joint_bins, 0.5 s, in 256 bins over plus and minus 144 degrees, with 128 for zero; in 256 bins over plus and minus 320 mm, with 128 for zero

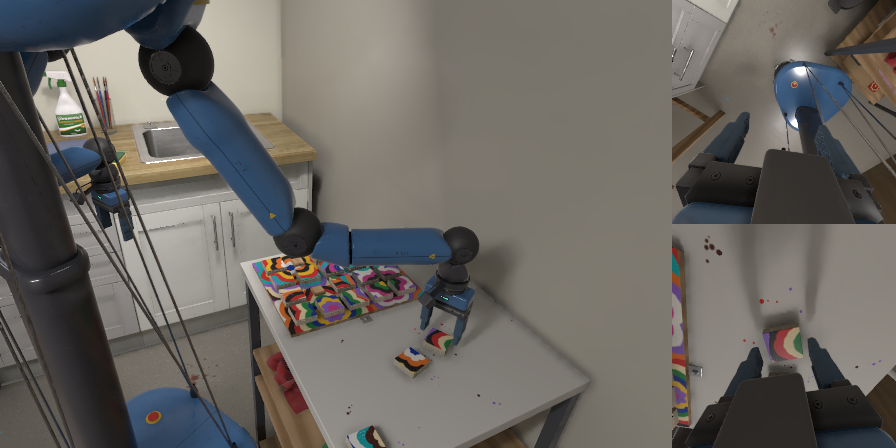R joints 56 26 68 0 -94 -55, 364 -642 893, 0 0 -100, -2 -100 0, 66. L joints 7 -49 143 0 -94 -7, 148 224 934, 0 0 -100, 0 -100 0, 94. Torso joints 774. Base. Camera -391 -838 1571, 73 47 -49, 56 -83 5

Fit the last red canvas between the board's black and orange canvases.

128 128 126 128 130 128 178 128 128 128 128 128 128 255 128 128 128 128
